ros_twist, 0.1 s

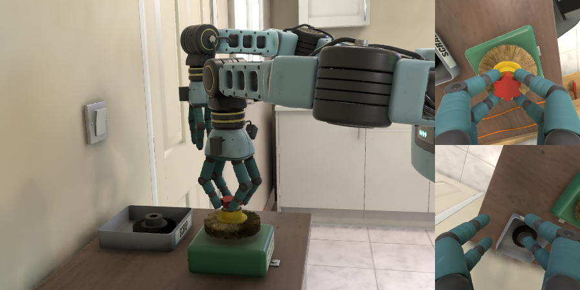R 503 -306 188, 0 0 -100, -14 99 0, 45, tips 19 -31 131, 19 30 131, -19 31 131, -19 -30 130. L 471 -74 121, 0 0 -100, -78 63 0, 17, tips 20 16 130, 19 -17 130, -19 -17 131, -19 16 130. Base. Camera 546 754 394, -6 -98 -20, -100 7 -4

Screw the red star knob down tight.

right_twist: {linear: {x: 0.000, y: 0.000, z: 0.000}, angular: {x: 0.00, y: 0.00, z: 0.00}}
right_gripper: {position: 0.045}
right_thumb: {thumb_x: 0.000, thumb_y: 0.000, thumb_z: 0.000}
right_index: {index_x: 0.000, index_y: 0.000, index_z: 0.000}
right_middle: {middle_x: 0.000, middle_y: 0.000, middle_z: 0.000}
right_ring: {ring_x: 0.000, ring_y: 0.000, ring_z: 0.000}
left_twist: {linear: {x: -0.003, y: 0.004, z: 0.004}, angular: {x: 0.00, y: 0.00, z: 1.83}}
left_gripper: {position: 0.032}
left_thumb: {thumb_x: -0.010, thumb_y: 0.059, thumb_z: 0.010}
left_index: {index_x: 0.000, index_y: -0.058, index_z: 0.000}
left_middle: {middle_x: 0.000, middle_y: -0.069, middle_z: 0.001}
left_ring: {ring_x: 0.000, ring_y: 0.058, ring_z: 0.011}
cmd_vel: {linear: {x: 0.000, y: 0.000}, angular: {z: 0.00}}
